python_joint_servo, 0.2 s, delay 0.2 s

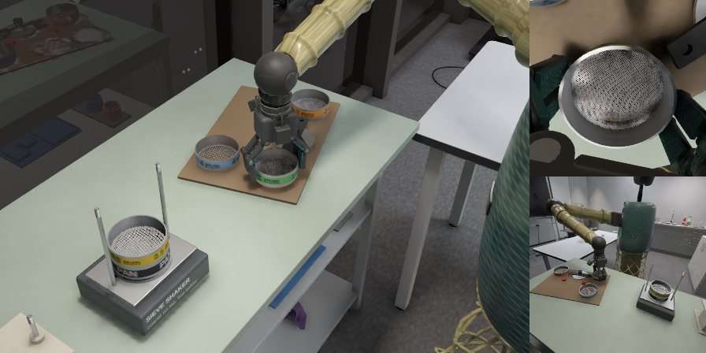R joints 105 47 63 119 91 71 -62, 631 -172 43, -1 0 -100, -75 -66 1, 101. Torso joints 602. Base. Camera 274 795 860, 28 -72 -64, -93 -37 1
arm.servo_j([1.833, 0.826, 1.092, 2.081, 1.596, 1.246, -1.081])
arm.gripper.move(0.101)
torso.move(0.602)
base.move(0.000, 0.000, 0.000)

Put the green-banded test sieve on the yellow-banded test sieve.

arm.servo_j([1.922, 0.800, 1.167, 2.070, 1.724, 1.336, -1.087])
arm.gripper.move(0.093)
